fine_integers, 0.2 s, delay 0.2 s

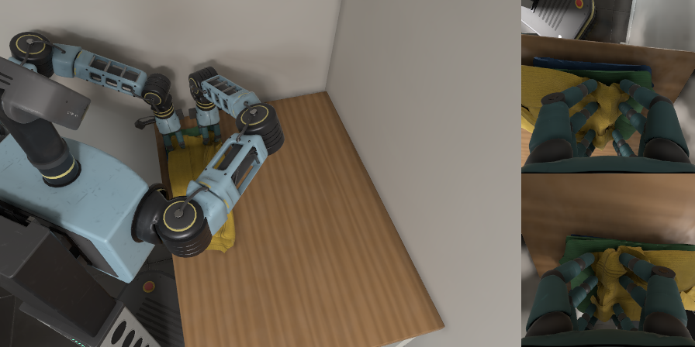R 508 -26 61, -3 4 -100, -74 -67 0, 32, tips 19 -26 131, 19 22 130, -19 24 131, -19 -24 131. L 441 58 61, 3 -4 -100, 74 67 0, 29, tips 19 23 131, 19 -22 131, -19 -23 131, -19 24 131. Base. Camera -193 -502 1033, 53 22 -82, 40 -92 1
50784,-2599,6136,-28546,12604,683,3182,1881,-2586,13087,1857,2216,13041,-1857,2375,13072,-1857,-2353,13111,44084,5838,6136,12462,28290,-418,2907,1861,2303,13110,1857,-2224,13061,-1857,-2297,13114,-1857,2380,13104,0,0,0

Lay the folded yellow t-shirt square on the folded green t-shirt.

51257,-2254,6050,-28499,12733,692,2325,1881,-1876,12853,1857,1012,12638,-1857,1109,12647,-1857,-1162,12628,44508,6203,6074,12585,28240,-429,3695,1850,2665,13088,1857,-2676,13131,-1857,-2704,13103,-1857,2710,13150,5,-2,2
